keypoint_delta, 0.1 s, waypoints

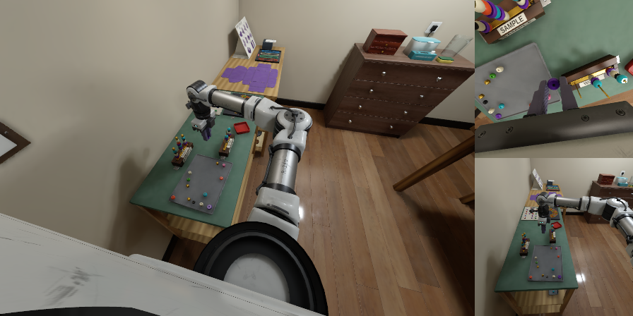R -143 528 547, 0 100 0, 44 0 90, 20. Base. Camera 666, 0 79 62, 100 0 0

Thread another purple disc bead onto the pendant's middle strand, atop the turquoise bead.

R569464547507500501491500498 B500500500
